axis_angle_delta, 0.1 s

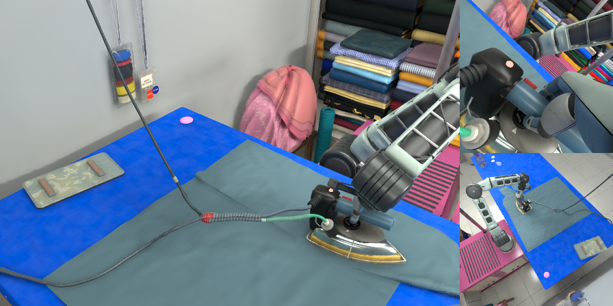R 611 112 82, 3 -16 -99, -97 -23 0, 11, tips 13 28 103, 16 54 104, 4 49 105, -10 49 102, -24 55 92. Camera 1341 361 742, -63 -53 -56, -64 77 0

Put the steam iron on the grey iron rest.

position: 0.0 -0.4 2.2; rotation: 0.24 -0.46 -0.86 0.3; gripper: 0.0; thumb: 0.4 3.2 -1.8; index: 0.1 -1.8 -0.7; middle: 0.0 -0.9 -0.4; ring: 0.1 -0.5 -0.2; little: 0.0 -0.4 -0.1
